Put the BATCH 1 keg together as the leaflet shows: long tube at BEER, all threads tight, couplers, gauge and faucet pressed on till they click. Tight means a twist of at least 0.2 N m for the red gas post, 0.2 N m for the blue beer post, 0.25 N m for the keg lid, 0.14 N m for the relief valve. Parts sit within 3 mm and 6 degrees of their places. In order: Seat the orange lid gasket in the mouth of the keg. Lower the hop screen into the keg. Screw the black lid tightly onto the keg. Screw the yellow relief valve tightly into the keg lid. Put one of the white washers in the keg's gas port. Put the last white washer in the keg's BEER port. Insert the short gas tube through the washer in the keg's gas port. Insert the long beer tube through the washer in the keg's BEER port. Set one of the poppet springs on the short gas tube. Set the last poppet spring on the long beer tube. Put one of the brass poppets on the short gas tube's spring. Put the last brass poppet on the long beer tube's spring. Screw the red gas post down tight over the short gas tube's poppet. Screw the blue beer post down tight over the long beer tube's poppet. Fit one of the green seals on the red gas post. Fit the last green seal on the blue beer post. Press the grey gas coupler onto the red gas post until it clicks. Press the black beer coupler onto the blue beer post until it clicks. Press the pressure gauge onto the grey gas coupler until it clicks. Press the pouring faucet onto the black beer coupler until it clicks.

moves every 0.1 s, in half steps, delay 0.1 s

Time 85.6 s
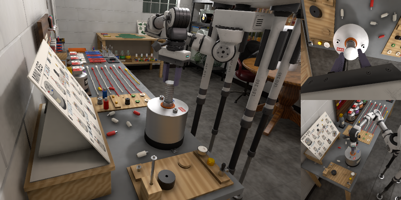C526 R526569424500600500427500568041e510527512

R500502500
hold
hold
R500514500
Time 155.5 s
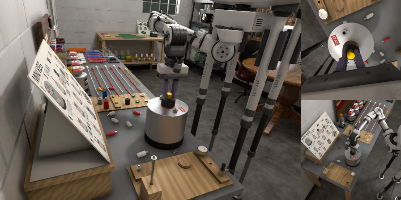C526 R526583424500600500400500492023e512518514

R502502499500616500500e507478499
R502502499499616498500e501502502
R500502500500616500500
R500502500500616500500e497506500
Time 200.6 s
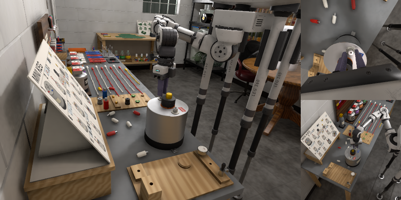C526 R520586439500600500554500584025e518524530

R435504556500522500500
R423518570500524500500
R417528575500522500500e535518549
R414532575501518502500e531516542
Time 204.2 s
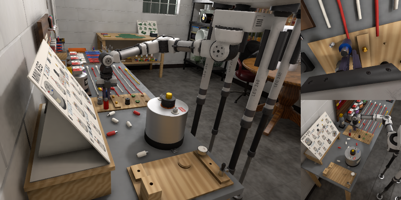C526 R448630504500600500592500538011e527553544

hold
R505484496
R511468491500496500500
R520454480500484500500e506472510
R529452467500470500500e506468510
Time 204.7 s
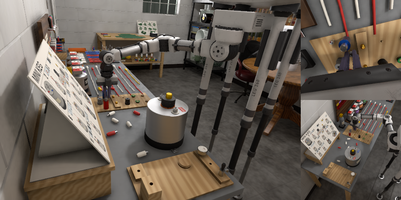C526 R450624502500600500591500542011e528550546

R542446453500462500500e509464511
R552442444500460500500e510466512
R558436436500462500500
R566442430499464498500e504466502
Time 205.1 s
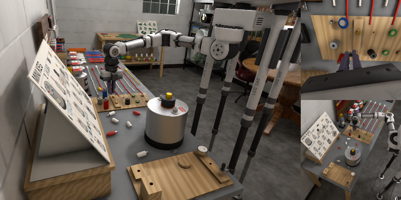C526 R458614493499600500578500562011e529544547

R566438427500466497500
R568440425502466499500
R569440424500468500500
R569446424499470498500e488466484
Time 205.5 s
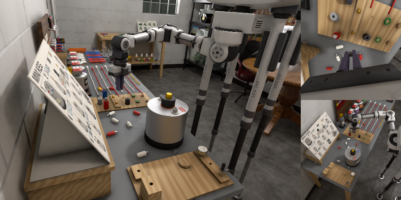C526 R473600476499600500558500581011e529536547

R569446424499470498500
R569448424500470500500
R571452423502470499500
R571452423500470497500e474472461
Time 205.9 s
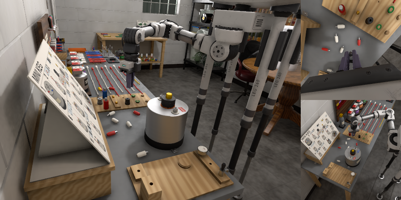C526 R485591462499600500542500591011e527531544

R571454420499470498500e473470457
R572456422500470500500e472472453
R574460420500470500500e469478445
R574462420499468498500e469478440
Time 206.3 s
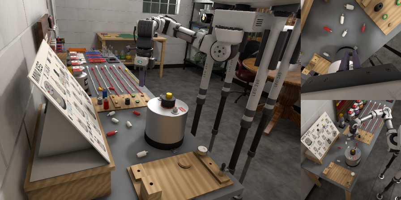C526 R502580444499600500519500598011e520524532

R573466419499466498500e468478432
R574472417500464500500e466484424
R571478420500462500500e469484418
R568488425500462500500
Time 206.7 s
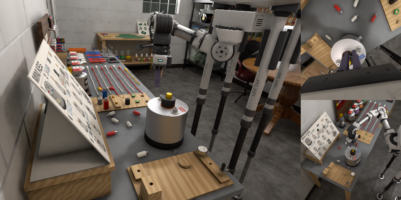C526 R515574429499600500497500600011e515521521

R562498434499462498500
R555512442499462498500
R543528452500466500500
R534542463500474500500
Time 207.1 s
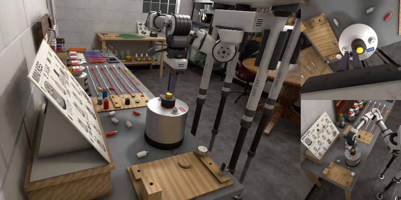C526 R528576414500600500468500595011e509521503

R520544477500486500500e491516471
R509540489e494514487
R503524497e497508497
R500510500499500498500e500504503
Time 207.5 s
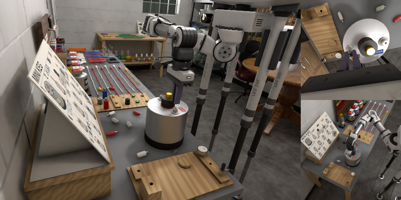C526 R531584411500600500462500593011e507524498

Re501500502
hold
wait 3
R499500498
R497500497
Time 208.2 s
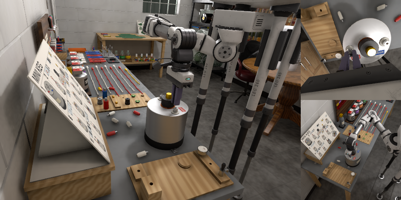C526 R531584411500600500462500593011e507524499

R502502496
R505502496
R506504498
R503506500
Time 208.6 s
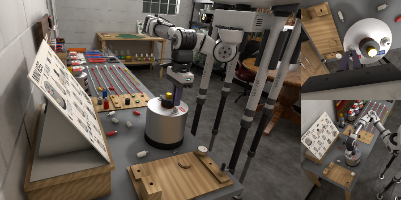C526 R531584410500600500462500593011e507524498

R502508499
R500506500
R500504500
hold
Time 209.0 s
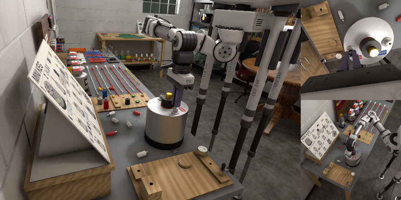C526 R531585410500600500462500593011e507525498

hold
hold
R500504500
R500506500
R500506500
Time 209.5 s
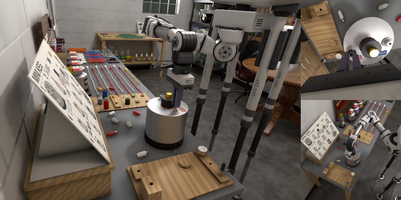C526 R531586410500600500462500593011e507525498

hold
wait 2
R500500500500500500509
hold
hold
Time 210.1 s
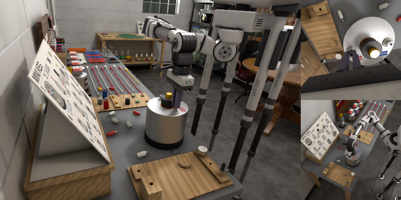C526 R531587410500600500462500593011e507526498

hold
hold
hold
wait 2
R500482500
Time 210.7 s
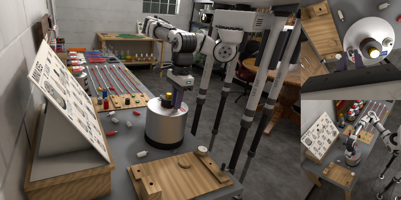C526 R531587410500600500462500593020e507526498

R495462504
R479448521500504500500
R459446541500510500500
R437458562500512500500e521486577
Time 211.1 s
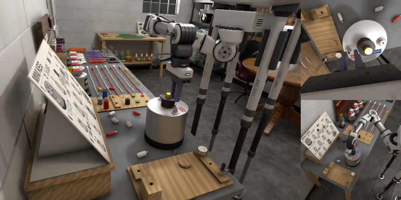C526 R527577414500600500465500594020e508523503

R427476574500512500506e526494586
R419492581501512502500
R418500582501512502500
R418508582500510500500
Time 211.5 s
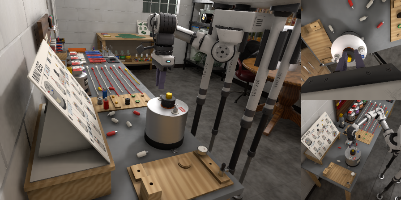C526 R511574430500600500473500596026e514524521

R419514581500508500500e530520569
R418518579500508500500e531514560
R419520581501508502500
R419524581501510502500
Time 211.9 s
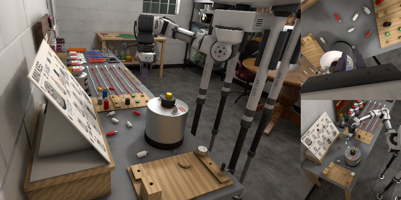C526 R495578447500600499479501598026e520528534

R421528579501510502500e524522540
R419530578500508500500e523520536
R419530578500508500500e519518528
R419532578501508502500e515522524
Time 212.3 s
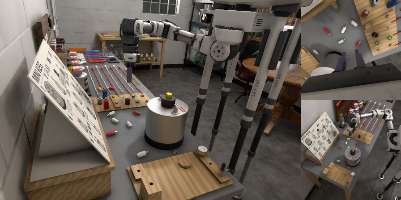C526 R478584464501600499485501599026e525533542

R422536578501508502500e510518515
R424538577501508502500e509520513
R424542577501508502500e504524507
R422542575500508503500e500522503
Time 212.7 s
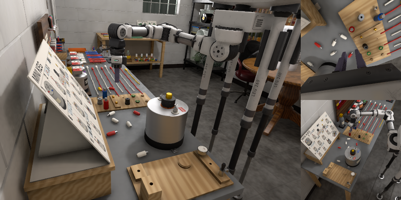C526 R465591478501600500490500599026e526536544

R424548574498508501500e495528497
R425550573500508500500e493528492
R427556571501510502500e485530486
R429560567501510502500e483528480
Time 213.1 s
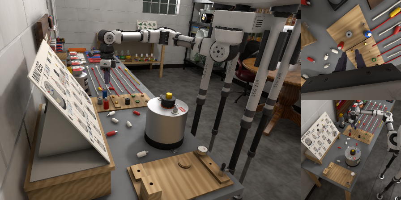C526 R450601494501600500496500600026e525541544

R433566563501510502500
R441578557500510503500
R450578543500510503500
R468568527
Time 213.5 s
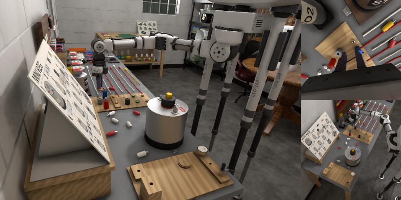C526 R437615506500600500503500600026e522548539

R485548510e488520484
R496524501
R499508498
hold
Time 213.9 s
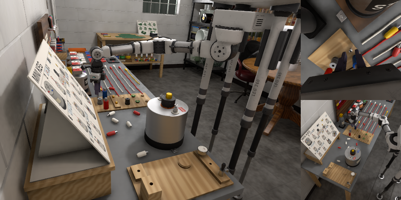C526 R434624509500600500505500600026e520553536

hold
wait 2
R500508497
R500518497500500500497
R500524497
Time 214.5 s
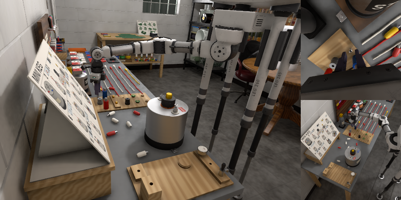C526 R434625509500600500505500600026e520555535

R500522500
R500518500
R500514500500500500497
hold
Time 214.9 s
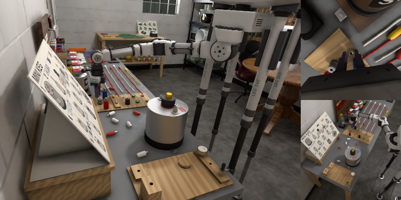C526 R434629509500600500505500600023e520556535

R500502500500500500497
hold
R500500500500500500497
hold
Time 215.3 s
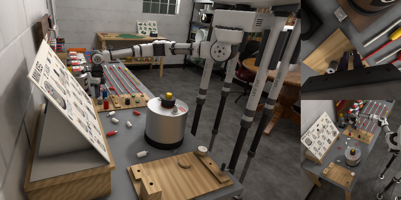C526 R434630509500600500505500600014e520557535

R500500500500500500497
hold
R500500500500500500497
hold
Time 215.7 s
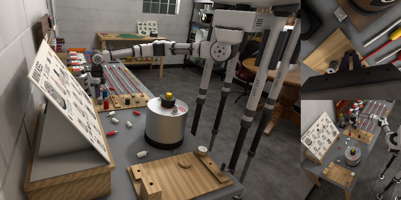C526 R434630509500600500505500600011e520557535

hold
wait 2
R502482499
R503462497
R512434490500502500500e507460518
